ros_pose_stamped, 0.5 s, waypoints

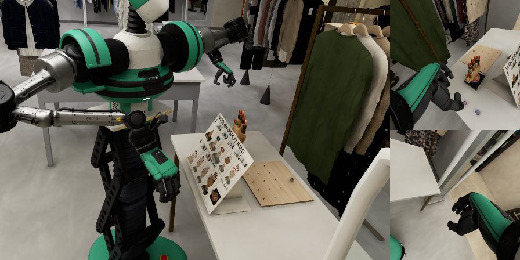R 393 -186 345, -1 0 -100, 99 17 -1, 28, tips 15 25 124, 21 69 125, 4 68 125, -12 69 122, -28 71 109. L -68 634 331, 20 -32 -93, -85 -52 0, 26, tips 17 -18 106, 16 -75 108, 6 -43 74, -10 -40 66, -22 -39 59. Base. Camera 905 -667 937, -58 66 -48, 71 70 10
right_pose: {position: {x: 0.3930, y: -0.1860, z: 0.3447}, orientation: {x: -0.646, y: -0.764, z: 0.002, w: 0.005}}
right_gripper: {position: 0.0280}
right_thumb: {thumb_x: 0.0150, thumb_y: 0.0253, thumb_z: 0.1243}
right_index: {index_x: 0.0210, index_y: 0.0685, index_z: 0.1254}
right_middle: {middle_x: 0.0041, middle_y: 0.0681, middle_z: 0.1249}
right_ring: {ring_x: -0.0124, ring_y: 0.0686, ring_z: 0.1217}
right_little: {little_x: -0.0276, little_y: 0.0709, little_z: 0.1092}
left_pose: {position: {x: -0.0684, y: 0.6337, z: 0.3307}, orientation: {x: 0.855, y: -0.482, z: 0.166, w: 0.091}}
left_gripper: {position: 0.0259}
left_thumb: {thumb_x: 0.0166, thumb_y: -0.0185, thumb_z: 0.1062}
left_index: {index_x: 0.0162, index_y: -0.0754, index_z: 0.1079}
left_middle: {middle_x: 0.0063, middle_y: -0.0435, middle_z: 0.0743}
left_ring: {ring_x: -0.0098, ring_y: -0.0396, ring_z: 0.0662}
left_little: {little_x: -0.0216, little_y: -0.0388, little_z: 0.0594}
base: {forward: 0.0000, left: 0.0000, turn_left: 0.000}

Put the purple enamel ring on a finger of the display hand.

right_pose: {position: {x: 0.3917, y: -0.1872, z: 0.3450}, orientation: {x: -0.646, y: -0.764, z: 0.001, w: 0.004}}
right_gripper: {position: 0.0283}
right_thumb: {thumb_x: 0.0150, thumb_y: 0.0251, thumb_z: 0.1243}
right_middle: {middle_x: 0.0041, middle_y: 0.0683, middle_z: 0.1253}
right_little: {little_x: -0.0276, little_y: 0.0713, little_z: 0.1092}
left_pose: {position: {x: -0.0695, y: 0.6324, z: 0.3313}, orientation: {x: 0.855, y: -0.482, z: 0.167, w: 0.090}}
left_gripper: {position: 0.0261}
left_thumb: {thumb_x: 0.0166, thumb_y: -0.0182, thumb_z: 0.1061}
left_index: {index_x: 0.0162, index_y: -0.0754, index_z: 0.1078}
left_middle: {middle_x: 0.0063, middle_y: -0.0435, middle_z: 0.0735}
left_ring: {ring_x: -0.0099, ring_y: -0.0397, ring_z: 0.0663}
left_little: {little_x: -0.0214, little_y: -0.0388, little_z: 0.0593}
base: {forward: -0.1015, left: 0.0143, turn_left: 0.283}
